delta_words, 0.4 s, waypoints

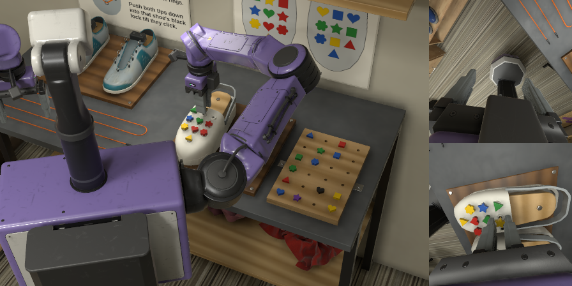R -78 1152 1325, 0 100 -1, 44 0 90, 19. L -499 1017 1160, 0 100 0, 99 0 15, 94. Base. Camera 1263, -3 70 71, 100 4 0

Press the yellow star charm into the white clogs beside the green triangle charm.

R down 11 away 1 tipaway 0 close 19 L right 0 B500500500
